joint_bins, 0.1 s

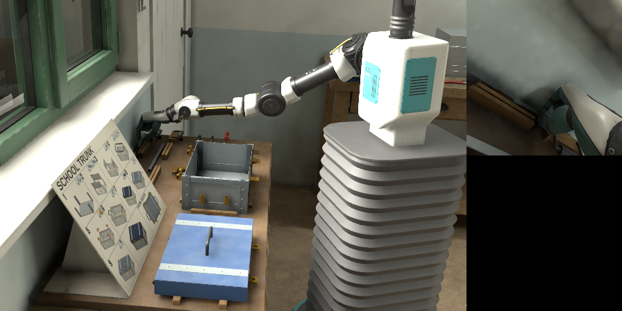R joints 49 27 33 23 -21 -5, 676 -563 46, 40 -15 -91, 85 -32 42, 0, tips 15 38 124, 17 56 125, 7 45 63, -10 42 56, -22 42 51. Torso joints 311. Base. Camera 881 1324 765, -26 -89 -38, -96 27 4

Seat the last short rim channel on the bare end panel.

127 128 130 127 127 129 0 128 128 128 128 128 128 128 128 128 128 128 128 128 128 128 128 128 128 128
